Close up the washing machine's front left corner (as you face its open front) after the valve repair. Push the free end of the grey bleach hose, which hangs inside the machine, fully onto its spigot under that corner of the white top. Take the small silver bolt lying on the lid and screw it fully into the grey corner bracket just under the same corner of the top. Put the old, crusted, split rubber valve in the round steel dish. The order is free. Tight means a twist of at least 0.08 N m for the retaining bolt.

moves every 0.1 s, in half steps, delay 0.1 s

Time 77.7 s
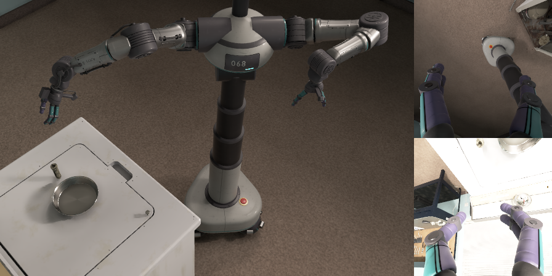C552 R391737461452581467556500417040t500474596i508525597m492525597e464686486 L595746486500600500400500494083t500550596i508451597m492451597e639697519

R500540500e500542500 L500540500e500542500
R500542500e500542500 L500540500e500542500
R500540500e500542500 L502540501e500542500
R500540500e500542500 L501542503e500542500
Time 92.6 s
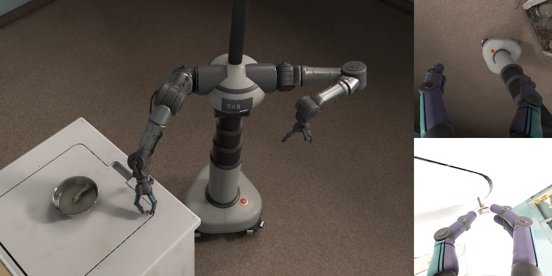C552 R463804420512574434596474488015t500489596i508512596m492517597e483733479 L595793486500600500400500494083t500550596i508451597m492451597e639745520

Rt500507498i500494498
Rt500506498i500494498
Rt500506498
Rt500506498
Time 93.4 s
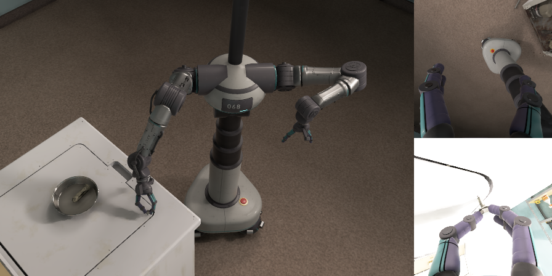C552 R463804420512574434596474488009t500494595i508511596m492517597e483732479 L595793486500600500400500494083t500550596i508451597m492451597e639745520

R521460511506500485500
R540454519510500472500
R547460522510500465500
R549472522510500465500
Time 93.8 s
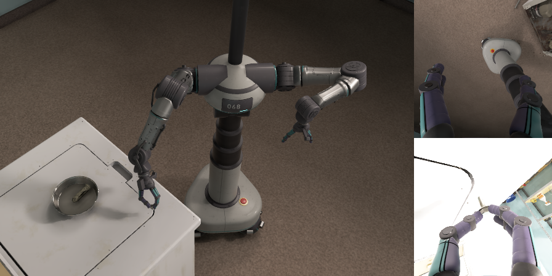C552 R470795422523574437591461487009t500494595i508511596m492517597e485726483 L595793487500600500400500494083t500550596i508451597m492451597e639745520

R549480522512500466500
R550484521513498464500
R548484520511498463500
R545484521510500465500
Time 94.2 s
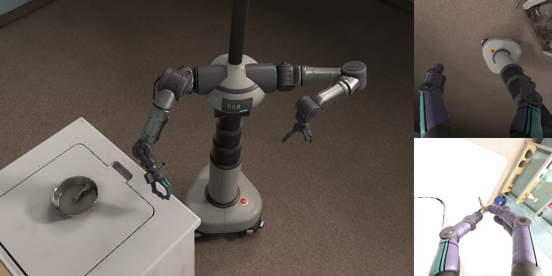C552 R481791427543571444577439483009t500494595i508511596m492517597e485723486 L595793486500600500400500494083t500550596i508451597m492451597e639745520

R545484521510500465500
R545486521512500466500
R542484519512500466500e484494508
R542484519511500463500
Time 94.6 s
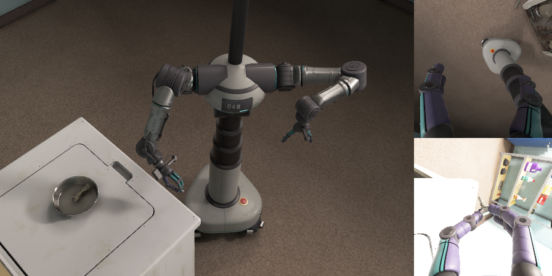C552 R492787432560561449559423476009t500494595i508511596m492517597e483721488 L595793486500600500400500494083t500550596i508451597m492451597e639745520

R540484519511500463500
R538484518510500465500
R536482517512500466500
R534482516512498466500
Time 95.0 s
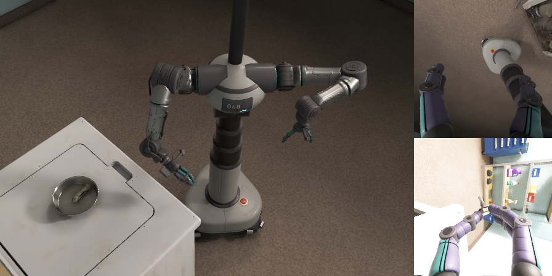C552 R501783436575546453536412469009t500494595i508511596m492517597e480721489 L595793486500600500400500494083t500550596i508451597m492451597e639745520

R532482517510498465500
R528482516511500463500
R526482515513500464500
R525482513512500466500
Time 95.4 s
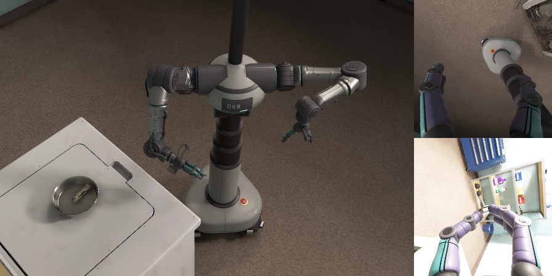C552 R508779439586528457511408462009t500494595i508511596m492517597e476722489 L595793486500600500400500494083t500550596i508451597m492451597e639745520

R523482514510500465500
R519482512510500465500
R515480511510500465500
R513480510513500464500
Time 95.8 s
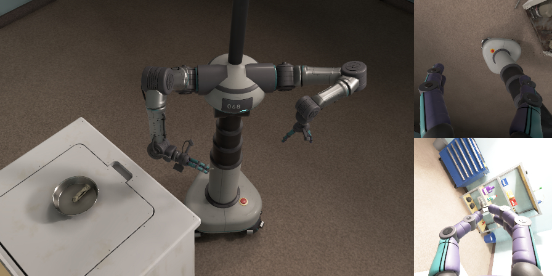C552 R513775442591507459486412454009t500494595i508511596m492517597e472724489 L595793486500600500400500494083t500550596i508451597m492451597e639745520

R511484509513500464500
R509484510510500465500
R507484509510500465500
R503486508510500465500
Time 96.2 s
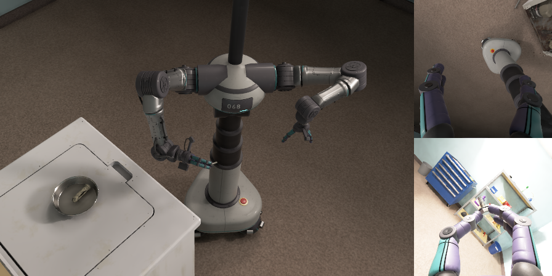C552 R515771444590486458464423447009t500494595i508511596m492517597e468728487 L595793486500600500400500494083t500550596i508451597m492451597e639745520

R501486507512500466500
R500486504512500466500
R496490505510500465500
R494492504511500463500
